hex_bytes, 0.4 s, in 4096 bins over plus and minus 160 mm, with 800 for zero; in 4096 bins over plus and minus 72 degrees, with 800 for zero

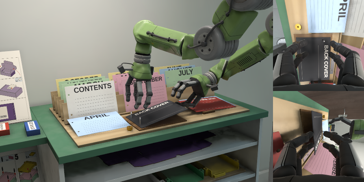R 154 365 1237, -82 37 -44, -33 -93 -17, 26, tips 18 -21 147, 18 21 147, -18 20 146, -18 -21 147. L -9 348 1168, -15 99 1, -41 -7 91, 60, tips 18 38 147, 18 -38 147, -18 -38 146, -18 38 146. Base. Camera 1257, -1 25 97, 100 3 0

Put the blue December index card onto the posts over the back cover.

78377C6007E07DF7EDCBD8008008008008008008008008008008008008047DC82380A808805861800800800800800800800800800800800800800800800
